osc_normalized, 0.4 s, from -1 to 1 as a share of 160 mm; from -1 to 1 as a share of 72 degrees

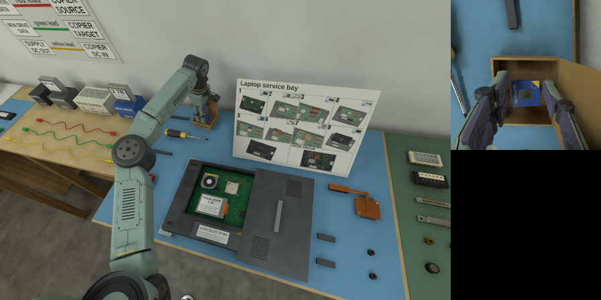R 898 124 905, 0 12 -99, 99 -12 -1, 43. Base. Camera 342 -226 1562, 50 25 -83, 28 -95 -12

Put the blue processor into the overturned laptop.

[0.000, -0.002, 0.004, 0.000, 0.000, 0.005, 0.41, 0.000, 0.000, 0.000]
